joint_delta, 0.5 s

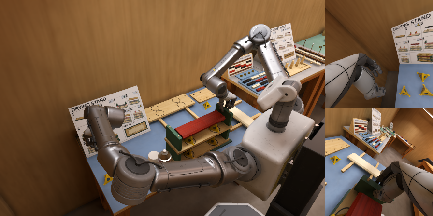R joints 120 55 -115 125 -70 94 0, 396 -217 219, 1 -1 -100, -21 -98 1, 12, tips 16 36 134, 25 64 135, 7 64 135, -11 47 60. L joints 117 95 -114 99 -98 63 -123, 598 471 282, 0 -1 -100, -88 -48 0, 39, tips 14 -23 134, 26 -78 135, 7 -79 135, -10 -43 71. Torso joints 592. Base. Camera -141 785 1085, 57 -54 -62, -70 -72 -1

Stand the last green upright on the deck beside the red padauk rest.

R496498499500497498502504t500497500i500502500m500502500r500500500 L500500500500500500500499t500500500m500500500r500500500 B500500500
